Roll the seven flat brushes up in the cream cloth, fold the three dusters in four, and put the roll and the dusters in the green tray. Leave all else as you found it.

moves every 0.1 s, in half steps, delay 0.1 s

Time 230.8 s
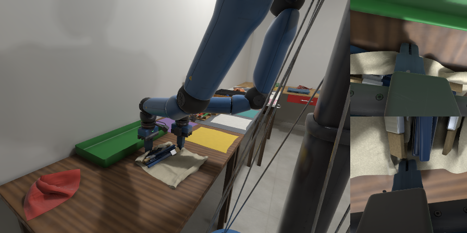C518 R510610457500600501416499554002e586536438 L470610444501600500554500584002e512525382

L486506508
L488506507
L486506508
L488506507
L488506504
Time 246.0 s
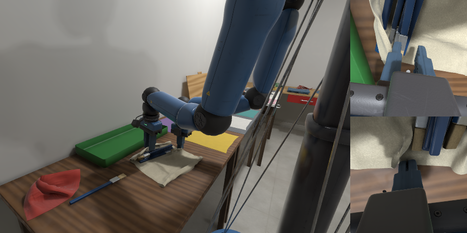C518 R509610457500600501416499554002e586536438 L474595430496600502571505430023e524534363

L515508524495502494500
L510512513
L504516505
L502516503
L501514502
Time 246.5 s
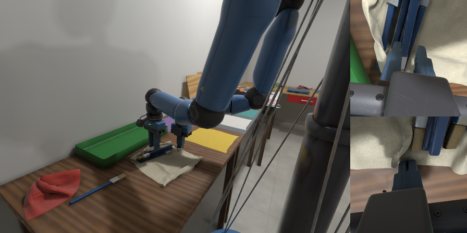C518 R509610457500600501416499554002e586536438 L478599435500600499570499428023e521532369

hold
hold
hold
L500504500
L500508500
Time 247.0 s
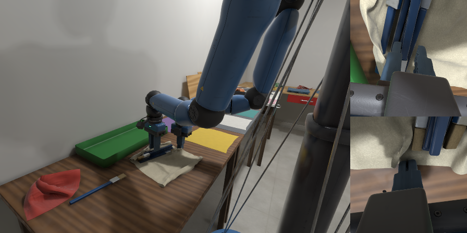C518 R509610457500600501416499554002e586536438 L479601436500600499569499428023e521532369

L500512503
L498516501
L500518500
L500518500
L500514500
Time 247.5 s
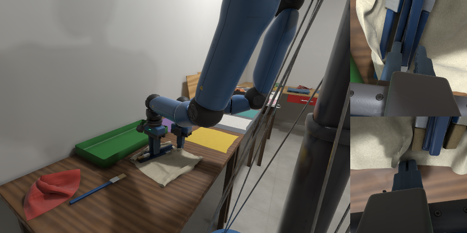C518 R509610457500600501416499554002e586536438 L478605436500600499569499428023e521532370

L500510500
hold
L502504499
hold
L500500500500502500477
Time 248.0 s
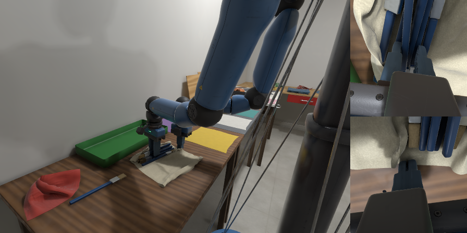C518 R509610457500600501416499554002e586536438 L478607436500600499569499428023e520532370

hold
hold
hold
hold
hold
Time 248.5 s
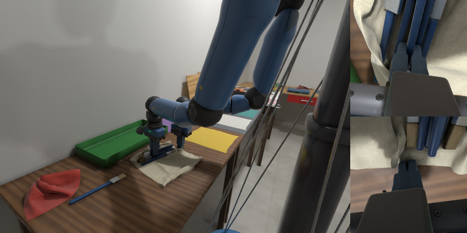C518 R509610457500600501416499554002e586536438 L478607436500600499569499427008e520532370

hold
hold
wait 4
L500494500
L502486499
L502476499
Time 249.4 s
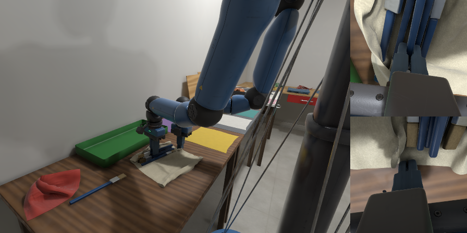C518 R509610457500600501416499554002e586536438 L478605436500600499569500427008e521532370

L500470500
L500470500
L499476498
L492484489504498505500
L482488473507496510500
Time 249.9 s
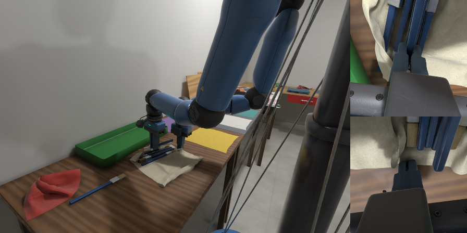C518 R509610457500600501416499554002e586536438 L478598435499600501569501428008e522533368

L473490450511496514500
L463492430512496516500
L456492418512496519500
L453494410513496520500
L454496412513496520500
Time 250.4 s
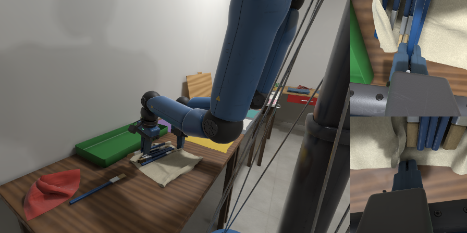C518 R509610457500600501416499554002e586536438 L469596419485598510570518431008e529536354

L455496416512496519500
L455500416512496519500
L455506416512496519500
L453512413512496519500
L451516411513496518500
